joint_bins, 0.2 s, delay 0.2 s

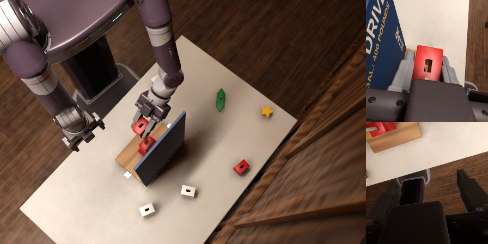R joints 11 15 33 113 1 19 -12, 359 -248 356, 0 0 -100, 0 -100 0, 94. L joints -21 31 50 73 -92 -38 39, 448 -108 332, 8 -70 -71, -99 -12 0, 40. Torso joints 908. Base. Camera 775 -249 1487, -21 21 -96, 69 72 1

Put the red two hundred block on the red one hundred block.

128 128 128 128 128 128 128 255 128 128 128 128 128 128 128 90 128 128 128 128
